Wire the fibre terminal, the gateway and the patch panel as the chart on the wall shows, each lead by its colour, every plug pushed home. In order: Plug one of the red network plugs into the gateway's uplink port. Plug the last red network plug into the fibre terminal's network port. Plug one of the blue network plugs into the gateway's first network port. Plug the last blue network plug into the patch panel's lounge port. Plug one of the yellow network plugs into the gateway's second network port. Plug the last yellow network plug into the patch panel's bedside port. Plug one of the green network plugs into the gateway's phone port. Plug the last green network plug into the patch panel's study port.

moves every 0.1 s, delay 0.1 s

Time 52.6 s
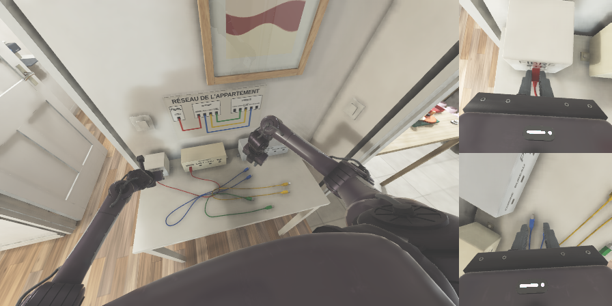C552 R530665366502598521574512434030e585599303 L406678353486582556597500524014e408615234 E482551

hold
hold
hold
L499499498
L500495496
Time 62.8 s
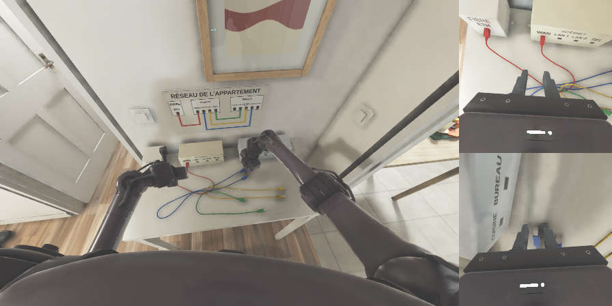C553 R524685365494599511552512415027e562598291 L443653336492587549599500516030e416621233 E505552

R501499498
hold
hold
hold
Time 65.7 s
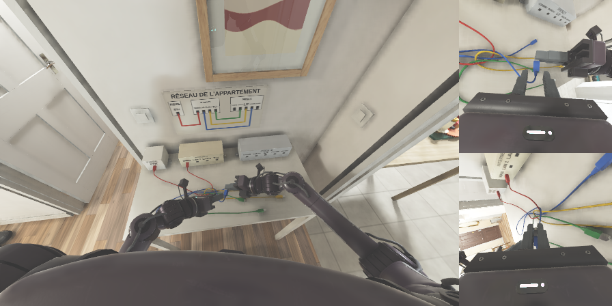C553 R497663326424561522562579494007e595614251 L490657314562559552576439478030e424616205 E505552

hold
L504502501
L508505504500500499500
L511508507
L512509509501500499500
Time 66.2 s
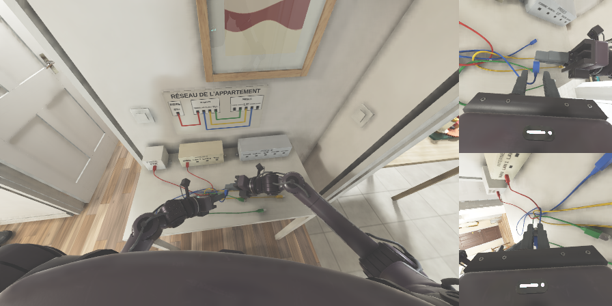C553 R497663326424561522562578494007e595614251 L491659315563558552576438478030e425617207 E505552

L511509508
L509507506
L507505504
L504503503
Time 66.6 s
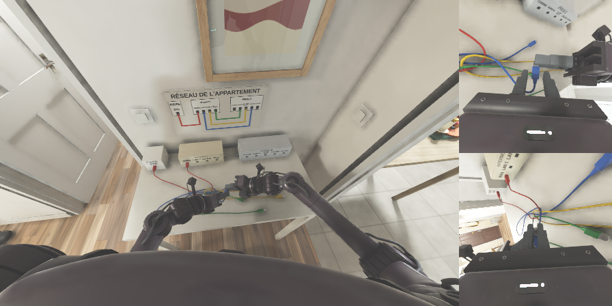C553 R497663326424561522562578494007e595614251 L496663319563558552575438478030e428619210 E505552

L502502500
hold
hold
L500499499500500500470
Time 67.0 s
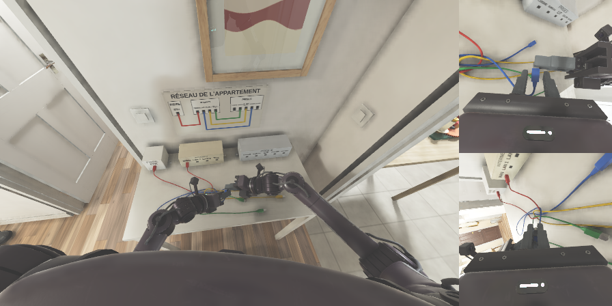C553 R497663326424561522562578494007e595614251 L497664320563558552575438478030e429620211 E505552

hold
hold
hold
hold
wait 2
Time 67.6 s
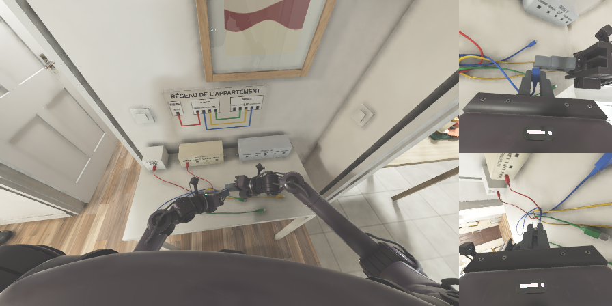C553 R497663326424561522562578494007e595614251 L497664320563558552575438478014e429620211 E505552

hold
hold
hold
R500500499500500500514
R500500499500500500513
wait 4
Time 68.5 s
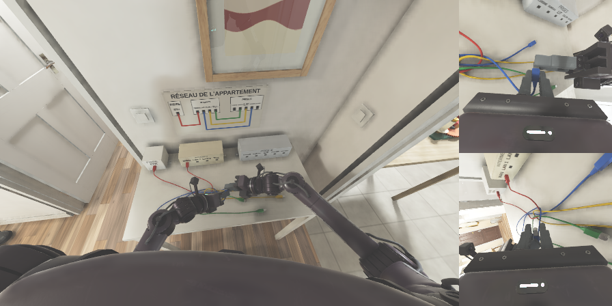C553 R497663326424561522562578494020e595614251 L497664320563558552575438478014e429620211 E505552

R502497500
R507493500
R517487499501501499500 L497500501500500501500
R529482499501501496500 L494501504500499503500
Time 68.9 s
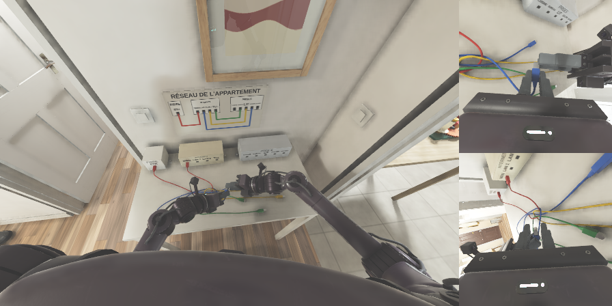C553 R500661326424561523562578494020e596614251 L497664320563558552575438478014e429620211 E505552

R542482499500503491503 L485502511499496508500
R552485500501506484500 L473503521497493514500
R559490500502508478506e529473498 L462504529496490519500
R563492501503509474500 L455506534497488523500
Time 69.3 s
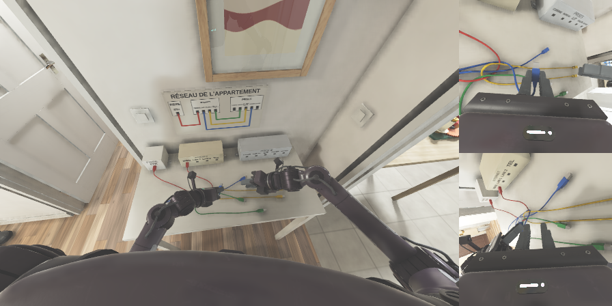C553 R519654327439574529575566491020e606607248 L488665328549568554585450485014e428621215 E505552

R565492500503510473508 L452506536498488525500
R566491500504510472500 L452505536498487525500
R564493500504510473500 L456506533499488522500
R560495500505510475500 L462509531500490519500
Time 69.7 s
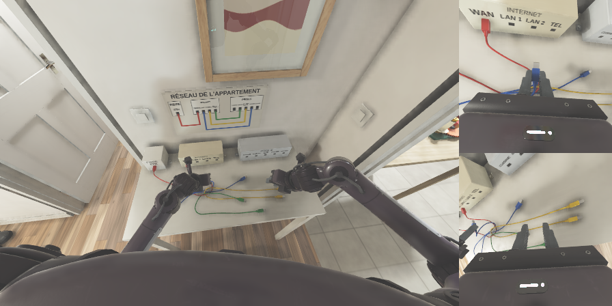C553 R548651327477589540593532481028e617595247 L468668343512581557598483504014e423624228 E505552

R553499499505509478500 L472513527500493514500
R544504499504507482500 L484517522500496507500
R534506498503505487505 L494517516
R523505498502504491500 L498512509
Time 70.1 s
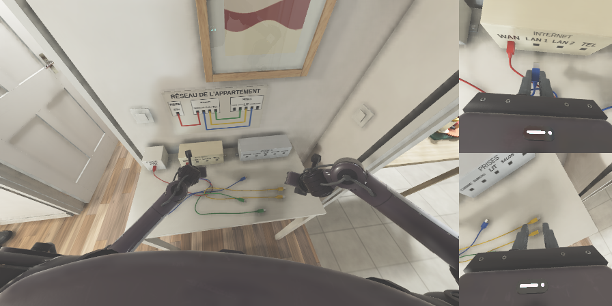C553 R570651327509588546596506471028e621590245 L458675354493582557599500513014e417622244 E505552

R512502498501502495500 L500507504
hold
R500500499500500499505 L499500500
R499500499500500499497
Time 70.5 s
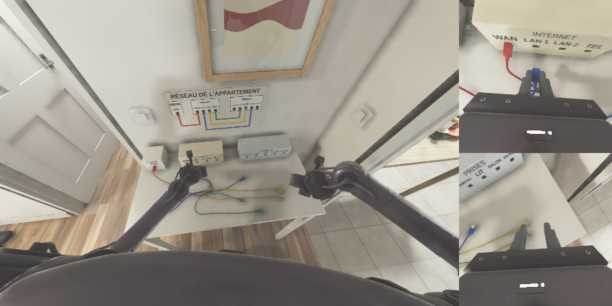C553 R575652327516587547595500468033e622588244 L458678356493582557599500513014e418623246 E505552

hold
hold
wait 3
R499499500
R498499500 L499499499
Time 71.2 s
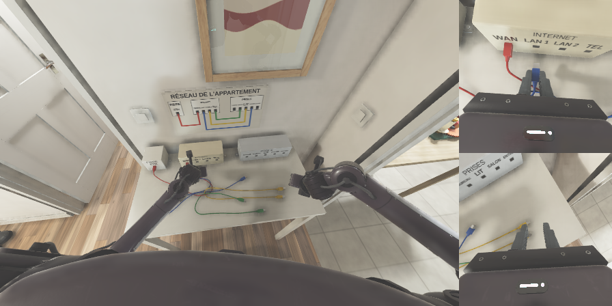C553 R575653327516587547595499468030e622589244 L458678356493582557599500513014e418623246 E505552

hold
R498499499
hold
hold
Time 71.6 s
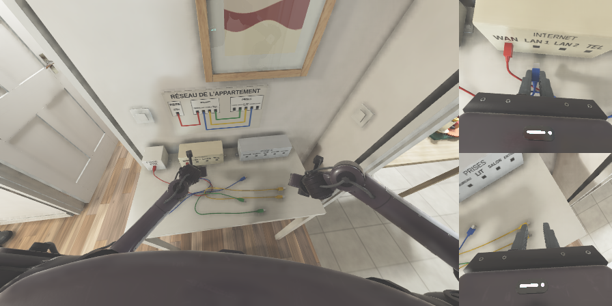C553 R574653327516587547595499468030e621589244 L458677356493582557599500513014e418623246 E505552

L498499504
L497499508
L497499512501499500500
L497499514
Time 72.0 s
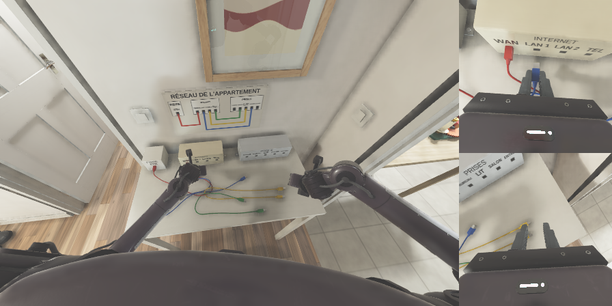C553 R574653327516587547595499468030e621589244 L457677359493582557599500513014e419623247 E505552

L497498512
L498499509
L498499507
L498499507
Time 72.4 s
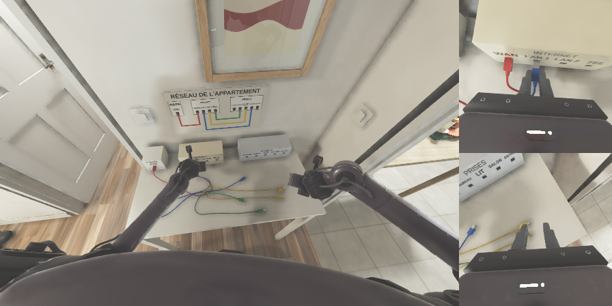C553 R574653327516587547595499469030e621589244 L456677364492581558599500514014e421623251 E505552

L498499507
L498499508
L498499507
L498499507
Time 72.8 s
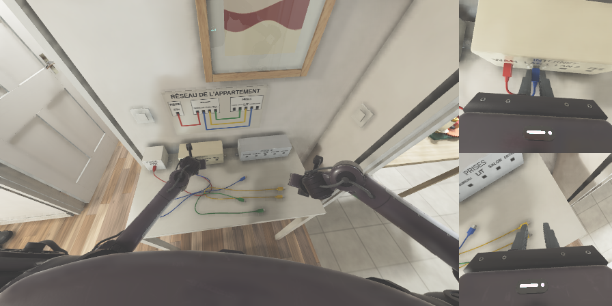C553 R574653328516587547595499468030e621589245 L456677367492582557599500513014e423623254 E505552

L498499507
hold
hold
hold
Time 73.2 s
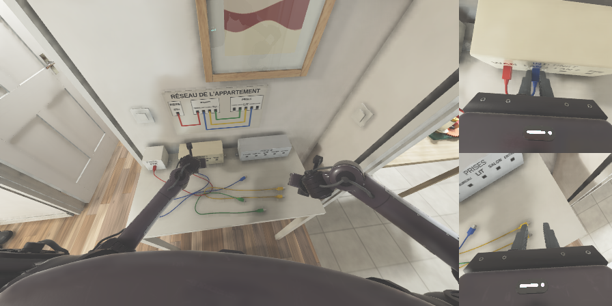C553 R574653328516587547595499468030e621590245 L456677368492582557599500514014e423623255 E505552

L499499500
L499499498
hold
hold
R500499498 L499499498
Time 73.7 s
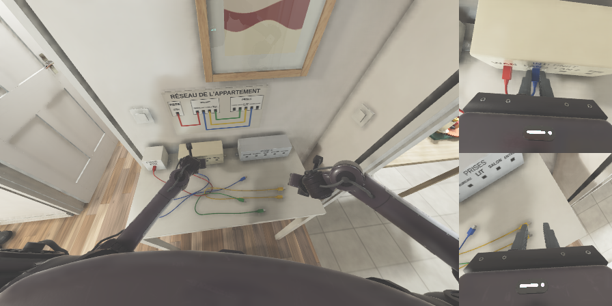C553 R574653327516587547595499469030e621589244 L456677367492582557599500514014e423623253 E505552

hold
L499499498500500501516
hold
hold
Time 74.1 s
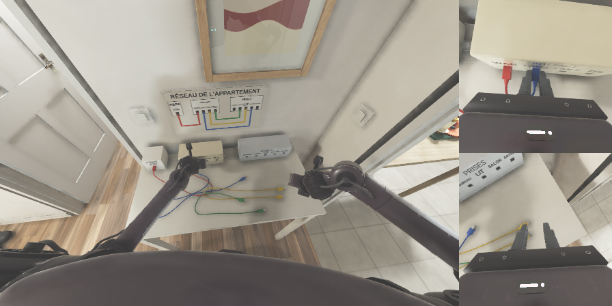C553 R574653327516587547595499468030e621589244 L456677367492581558599500513014e422623253 E505552

hold
hold
hold
L500499499
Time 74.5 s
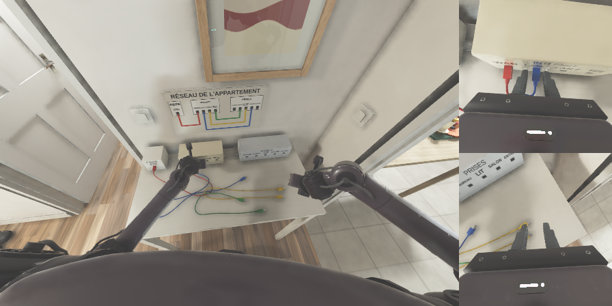C553 R574653327516587547595499469030e621589244 L456677367492581558599501514030e422623254 E505552

L501495496
L501489491
L505481486499501500500
L510476483498504501500
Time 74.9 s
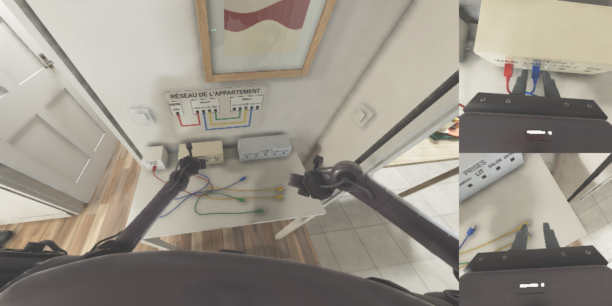C553 R574653327516587547595499468030e621589244 L456675365492581557599501513030e421623252 E505552

L524479484495510504500
L537484487491516507503
L549488491488521509500
L555491493487524509497
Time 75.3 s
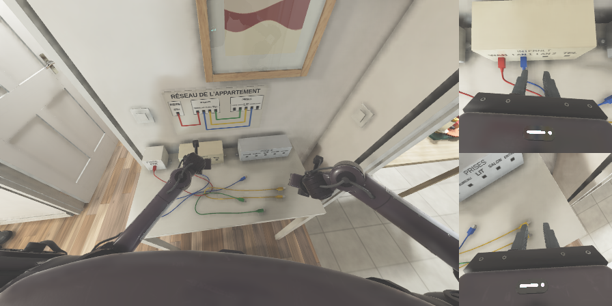C553 R574653327516587547595499468030e622589245 L466666359495585552600507499030e423624253 E505552

L557492493487526507500
L553493492488525506500
L532496494493515503500
hold
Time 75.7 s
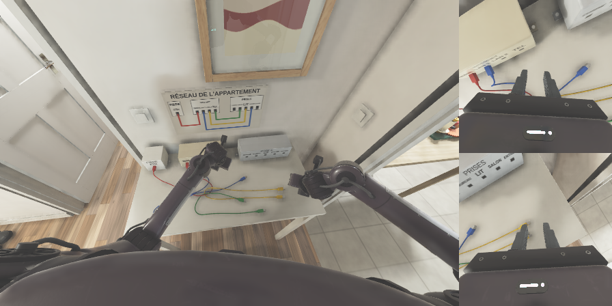C553 R574653327516587547595499468030e621589244 L490663356501594535590515460027e440624262 E505552

L499500499499501500500e502498506
L513502497497508501500e512496512
L534506495493517502500
L544510494491521502500
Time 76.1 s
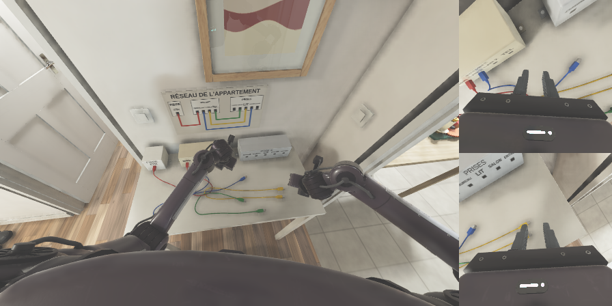C553 R574653327516587547595499469030e621589244 L496663356502595531586514451027e445623266 E505552

L543513494492520501500
L539514494493519500500
L535513494494519500500
L527510495495515499500
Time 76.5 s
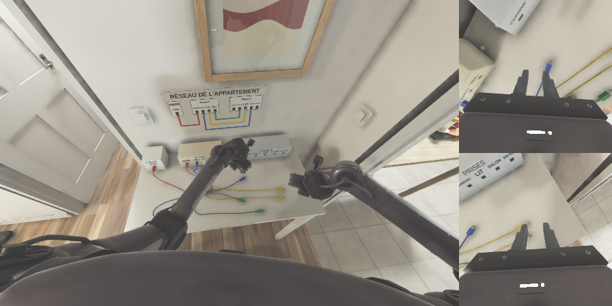C553 R574653327516587547595499468030e621589244 L514669353507598518567508426027e457619272 E505552

L517507496497509499500e512488516
L509503498498504499500
hold
hold
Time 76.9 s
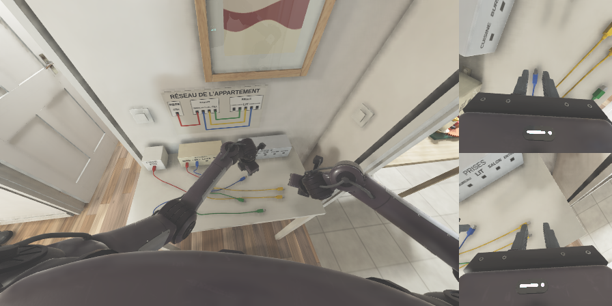C553 R574653327516587547595499469030e621589244 L523673352510599510554503416027e463615278 E505552

L498499498501500500500
hold
L499499499500500500500
hold
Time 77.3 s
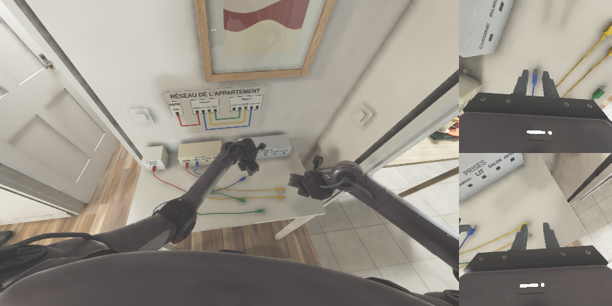C553 R574653327516587547595499469030e621589244 L523673352510599511554504416027e463615278 E505552

hold
L499503499
L498509499
L498515499
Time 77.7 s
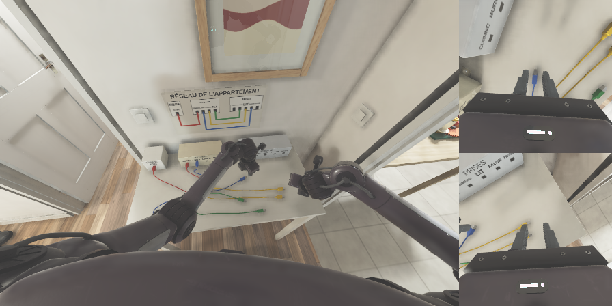C553 R574653327516587547595499468030e621589244 L524673352510599511554503416027e463615278 E505552

L498519499
L498518499
L499515499
L499510499
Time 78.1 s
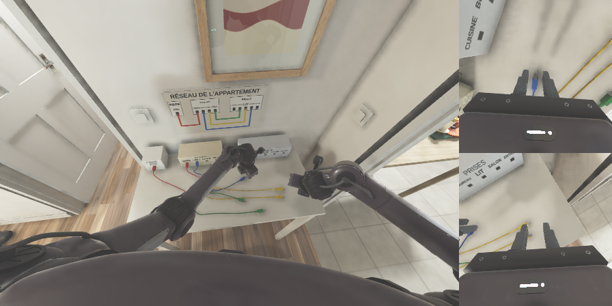C553 R574653327516587547595499469030e621589244 L523681352510599510554503416027e461614279 E505552

L499507499
hold
L499501499
L499499499500500500473
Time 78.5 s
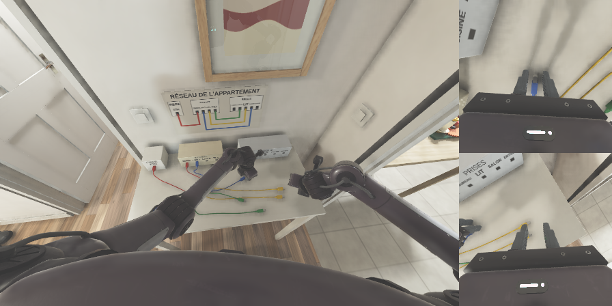C553 R574653327516587547595499468030e621589244 L523685352510599511554503416027e461614280 E505552

hold
L499499499
hold
hold
